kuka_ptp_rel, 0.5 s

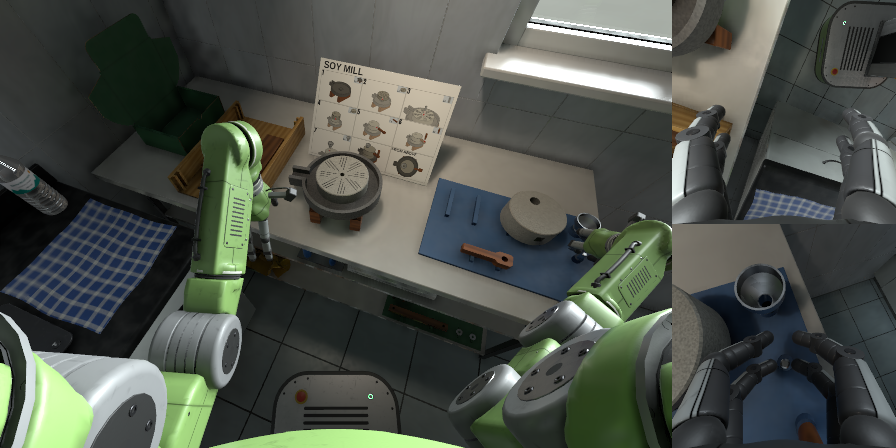R joints 55 1 64 26 29 -71 91, 463 -672 57, 41 -34 -85, -62 -78 0, 19, tips 19 -18 146, 18 17 145, -18 16 145, -18 -16 145. L joints -4 -26 89 52 114 154 120, 467 168 160, 0 0 -100, -100 -2 0, 126, tips 18 74 147, 18 -74 147, -18 -74 147, -18 74 147. Torso joints 671. Base. Camera 102 -2 754, 53 0 -85, 0 -100 0

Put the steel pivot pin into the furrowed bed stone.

R: PTP_REL {A1 0.08, A2 0.49, A3 -0.63, A4 -0.31, A5 0.30, A6 0.54, A7 -0.39}
R: GRIP(17.6)
R: SET_thumb({thumb_x 0.0, thumb_y 2.4, thumb_z 0.8})
R: SET_index({index_x 0.0, index_y -0.4, index_z 2.2})
R: SET_middle({middle_x 0.0, middle_y -0.5, middle_z 2.2})
R: SET_ring({ring_x 0.0, ring_y 0.0, ring_z 2.2})
L: PTP_REL {A1 -0.03, A2 0.08, A3 -0.04, A4 -0.06, A5 -0.01, A6 0.00, A7 0.03}
